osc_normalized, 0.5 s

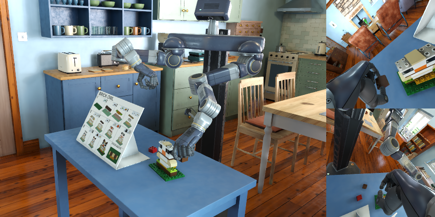R 394 -227 317, 0 0 -100, -33 95 0, 0, tips 17 38 106, 19 57 108, 6 43 74, -10 40 66, -22 39 60. L 635 35 105, 1 0 -100, -84 55 -1, 15, tips 18 -25 107, 17 -66 108, 6 -44 64, -9 -41 58, -21 -40 52. Base. Camera 1698 331 641, -90 -33 -28, -35 94 3

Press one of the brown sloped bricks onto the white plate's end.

[0.000, 0.000, 0.000, 0.000, 0.000, 0.000, 1.00, 0.000, 0.000, 0.000, 0.000, 0.000, 0.000, 0.000, 0.000, 0.000, 0.000, 0.000, 0.000, 0.000, 0.000, 0.000, -0.231, -0.349, 0.358, -0.011, -0.002, -0.153, 0.99, 0.000, 0.000, 0.000, 0.000, 0.000, 0.000, 0.000, -0.006, -0.010, -0.005, -0.010, -0.009, -0.004, -0.011, -0.009, 0.000, 0.000, 0.000]
